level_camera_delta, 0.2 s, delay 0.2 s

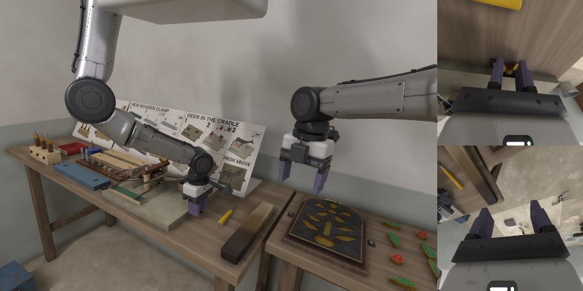R 201 226 472, 0 100 0, 72 0 -69, 70. L -44 437 653, 0 100 0, -53 0 -85, 25. Base. Camera 467, 2 31 95, 100 -6 0

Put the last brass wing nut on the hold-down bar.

R500500500 L491505487500500500500
